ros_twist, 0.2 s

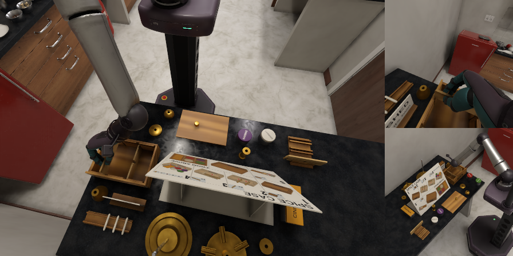R 648 -98 119, 42 -5 -91, 3 -100 7, 1, tips 15 37 124, 23 54 125, 6 54 125, -10 43 56, -22 42 51. Base. Camera 741 228 699, -44 -9 -90, -21 98 0

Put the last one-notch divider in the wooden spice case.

twist: {linear: {x: 0.002, y: 0.001, z: -0.036}, angular: {x: 0.00, y: 0.00, z: 0.00}}
gripper: {position: 0.000}
thumb: {thumb_x: 0.000, thumb_y: 0.000, thumb_z: 0.000}
index: {index_x: 0.000, index_y: 0.000, index_z: 0.000}
middle: {middle_x: 0.000, middle_y: 0.000, middle_z: 0.000}
ring: {ring_x: 0.000, ring_y: 0.000, ring_z: 0.000}
little: {little_x: 0.000, little_y: 0.000, little_z: 0.000}
cmd_vel: {linear: {x: 0.000, y: 0.000}, angular: {z: 0.00}}
